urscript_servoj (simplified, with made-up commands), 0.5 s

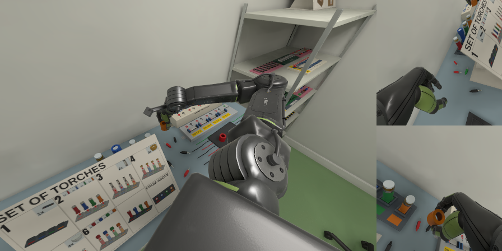R joints 117 93 -125 126 -129 67 -113, 401 -420 170, -1 1 -100, 91 -41 -1, 29, tips 14 24 124, 24 70 125, 6 67 125, -10 43 57, -22 41 52. L joints 97 49 -97 84 113 -55 -31, 557 194 232, 0 0 -100, -50 87 0, 13, tips 15 -27 124, 15 -66 125, 7 -44 74, -10 -40 66, -21 -39 60. Torso joints 470. Base. Head -59 44. Camera 65 -72 623, 37 -62 -70, -86 -51 0
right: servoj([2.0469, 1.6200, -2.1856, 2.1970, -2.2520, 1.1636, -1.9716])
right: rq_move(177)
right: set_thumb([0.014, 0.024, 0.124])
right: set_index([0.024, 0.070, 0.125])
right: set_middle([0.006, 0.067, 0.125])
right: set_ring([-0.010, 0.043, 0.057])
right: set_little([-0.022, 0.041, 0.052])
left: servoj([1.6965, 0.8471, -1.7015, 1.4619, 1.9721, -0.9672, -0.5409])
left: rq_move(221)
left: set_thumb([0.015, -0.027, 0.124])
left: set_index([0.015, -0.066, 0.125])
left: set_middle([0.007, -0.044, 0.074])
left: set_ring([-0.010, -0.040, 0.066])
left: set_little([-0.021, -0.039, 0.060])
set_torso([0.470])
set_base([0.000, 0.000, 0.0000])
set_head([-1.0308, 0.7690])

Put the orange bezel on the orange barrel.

right: servoj([1.9694, 1.3574, -2.1503, 2.1011, -2.1732, 1.0054, -2.0132])
right: rq_move(214)
right: set_thumb([0.016, 0.026, 0.123])
right: set_index([0.023, 0.067, 0.125])
right: set_middle([0.007, 0.067, 0.125])
right: set_ring([-0.010, 0.042, 0.060])
right: set_little([-0.021, 0.040, 0.054])
left: servoj([1.7036, 0.8504, -1.7005, 1.4683, 1.9721, -0.9713, -0.5352])
left: rq_move(222)
left: set_thumb([0.016, -0.027, 0.124])
set_torso([0.467])
set_base([0.000, 0.000, 0.0002])
set_head([-1.0290, 0.7689])
